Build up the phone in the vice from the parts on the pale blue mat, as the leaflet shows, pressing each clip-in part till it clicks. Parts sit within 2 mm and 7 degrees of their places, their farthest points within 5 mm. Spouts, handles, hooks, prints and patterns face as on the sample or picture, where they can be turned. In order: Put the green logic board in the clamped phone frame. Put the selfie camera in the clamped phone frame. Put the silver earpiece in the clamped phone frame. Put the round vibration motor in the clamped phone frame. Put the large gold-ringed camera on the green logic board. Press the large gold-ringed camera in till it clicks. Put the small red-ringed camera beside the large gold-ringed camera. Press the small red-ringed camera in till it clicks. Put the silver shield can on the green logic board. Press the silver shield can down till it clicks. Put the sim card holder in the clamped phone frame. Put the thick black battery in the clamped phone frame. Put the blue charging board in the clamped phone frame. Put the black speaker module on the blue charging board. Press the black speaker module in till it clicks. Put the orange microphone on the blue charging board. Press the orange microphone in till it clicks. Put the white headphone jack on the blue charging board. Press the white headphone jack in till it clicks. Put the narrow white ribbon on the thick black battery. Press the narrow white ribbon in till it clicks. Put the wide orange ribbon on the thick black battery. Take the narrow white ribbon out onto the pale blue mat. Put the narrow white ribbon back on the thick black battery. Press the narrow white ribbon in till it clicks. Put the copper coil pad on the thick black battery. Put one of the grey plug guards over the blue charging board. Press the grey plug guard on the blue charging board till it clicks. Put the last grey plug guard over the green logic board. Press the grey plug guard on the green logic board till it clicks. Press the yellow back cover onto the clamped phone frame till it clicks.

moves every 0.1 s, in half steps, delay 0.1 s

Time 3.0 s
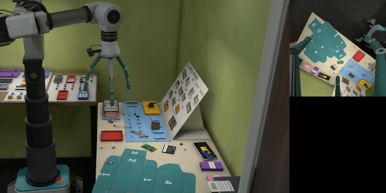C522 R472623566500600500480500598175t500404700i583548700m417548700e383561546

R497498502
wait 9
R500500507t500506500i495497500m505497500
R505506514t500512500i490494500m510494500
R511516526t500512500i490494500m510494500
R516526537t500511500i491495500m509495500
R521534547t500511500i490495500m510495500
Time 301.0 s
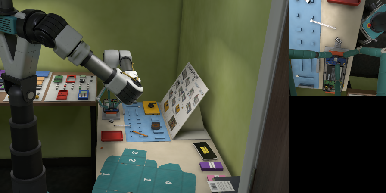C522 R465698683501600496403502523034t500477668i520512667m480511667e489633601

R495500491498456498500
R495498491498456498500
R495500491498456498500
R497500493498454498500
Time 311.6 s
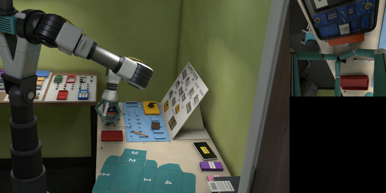C522 R459714666486596476580496440012t500489667i511506667m488507667e498618604

Rm495503500
R498498500t500495500
Rt500498500
Rt500499501
hold
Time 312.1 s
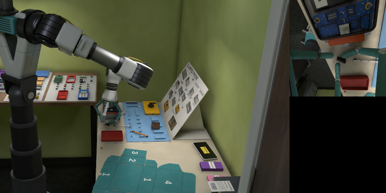C522 R459714666486596476580496440026t500481668i517509667m483510667e498618604

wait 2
R498496500
R498492500
R498486498507500497500
R497480495517500494500
R497476493526500492500
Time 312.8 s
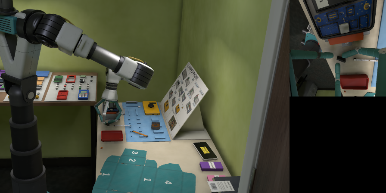C522 R459713666488597480580497440026t500481668i517509667m483510667e499616602

R495474491532500491500
R495476493529500492500
R495480495525500494500
R496486497517500496500
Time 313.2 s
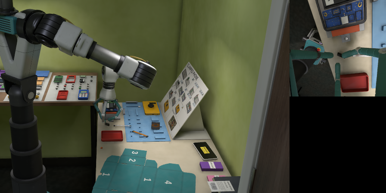C522 R459709666493600498580504440026t500481668i517509667m483510667e501612591

hold
hold
hold
R499500506t500497500i503502500m498501500
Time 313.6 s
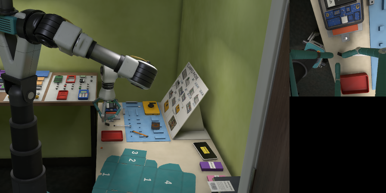C522 R459708666493600501580506440026t500481668i517509667m483510667e502611589

R502502510500500498500t500492500i507505500m493504500
R505508519499500492500t500490500i508505500m492505500
R507514523498500488500
R503516519498500488500
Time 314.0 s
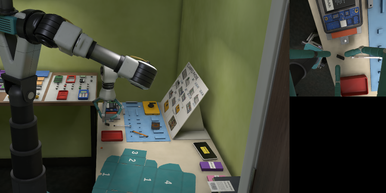C522 R460710669497600501580503440045t500470668i525514667m475514667e501613593

R500516510
Ri501500500
R498504498
hold
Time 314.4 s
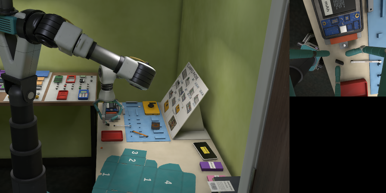C522 R461712670500600500580500440047t500470668i526515667m475515667e500614595

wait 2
R498502500
R498508500
R498510502
R499506504
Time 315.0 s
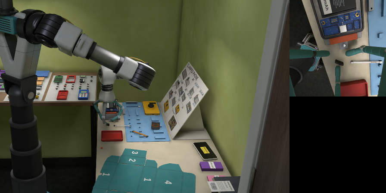C522 R461713670500600500580500440047t500470668i526515667m475515667e500615595

R503500509
R506494513
R506490513
R504490511
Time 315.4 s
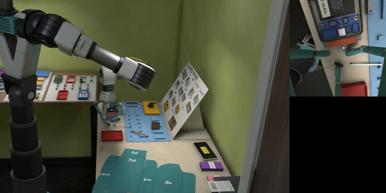C522 R462713672500600500580500440047t500470668i526515667m475515667e500615596

R501492506
hold
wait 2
R496496497
R495492495
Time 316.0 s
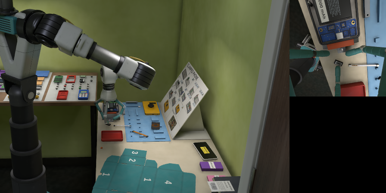C522 R463713673500600500580500440047t500470668i526515667m475515667e500615597

R495482495
R495474495
R496474497
R496478497
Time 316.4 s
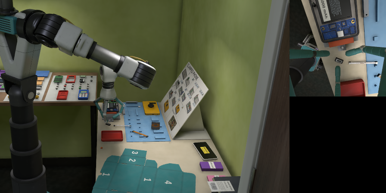C522 R462709672500600500580500440047t500470668i526515667m475515667e501613596

hold
hold
hold
R498490500t500502500i498499500m502499500
R498482498t500505500i496498500m504497500
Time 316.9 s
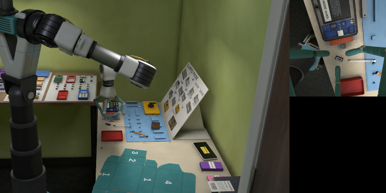C522 R462708672500600500580500440047t500470668i526515667m475515667e501613596

R497480491500494500500t500505500i496498500
R494488483500488500500t500501500i499500500m501500500
R491512478500484500500t500506497i493496497m507496497
R493534479500484500500t500502500i498499500m502499500
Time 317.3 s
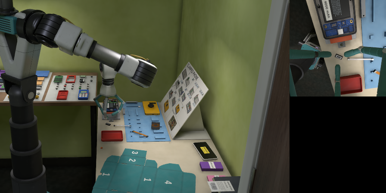C522 R462705670500600500583500444038t500474668i522513667m478513667e502611594

R494540485500488500500t500505498i495497498m505497498
R497530493t500499502i502501502m498501502
R496516497
Rt500498501
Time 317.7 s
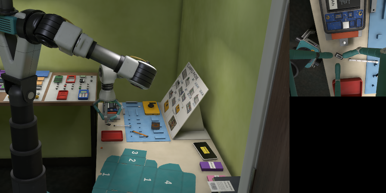C522 R461712668500600500586500449030t500478667i519511667m482511667e501613593

hold
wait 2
R498500500t500502499i498499499m502499499
R498504500t500508496i491495495m509495495
R498512500t500502500i498499499m503499499
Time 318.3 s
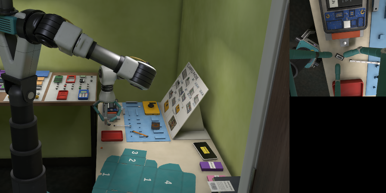C522 R461713668500600500586500449030t500478667i519511667m481511667e501613593

R498516500500498500500t500507497i492495496m509495496
R498514500t500497503i503502503m496502503
R498510500t500497502
hold
